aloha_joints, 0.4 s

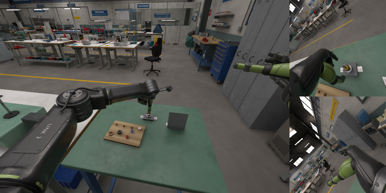R joints 80 54 -47 141 18 -91 149, 478 -188 448, 84 55 2, 54 -83 11, 96, tips 15 -12 123, 21 106 124, 4 106 125, -13 107 122, -28 104 102. L joints 91 20 -96 68 -125 78 -97, 663 145 92, 2 1 -100, -88 -48 -2, 39, tips 15 -10 124, 15 -85 125, 6 -44 75, -10 -40 66, -21 -39 60. Torso joints 447. Base. Camera 111 20 537, 81 21 -54, 25 -97 0
[1.589, 0.354, -1.672, 1.190, -2.185, 1.354, -1.700, 0.41, 0.015, -0.010, 0.124, 0.015, -0.085, 0.125, 0.006, -0.044, 0.075, -0.010, -0.040, 0.066, -0.021, -0.039, 0.060, 1.394, 0.940, -0.827, 2.455, 0.314, -1.595, 2.609, 1.00, 0.015, -0.012, 0.123, 0.021, 0.106, 0.124, 0.004, 0.106, 0.125, -0.013, 0.107, 0.122, -0.028, 0.104, 0.102, 0.447, 0.000, 0.000, 0.000]

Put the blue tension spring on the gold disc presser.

[1.568, 0.675, -1.593, 1.530, -2.102, 1.162, -1.818, 0.16, 0.015, -0.027, 0.124, 0.015, -0.069, 0.125, 0.006, -0.044, 0.075, -0.010, -0.040, 0.066, -0.021, -0.039, 0.060, 1.393, 0.940, -0.827, 2.454, 0.314, -1.594, 2.609, 1.00, 0.015, -0.012, 0.123, 0.021, 0.106, 0.124, 0.004, 0.106, 0.125, -0.013, 0.107, 0.122, -0.028, 0.104, 0.102, 0.447, 0.000, 0.000, 0.000]
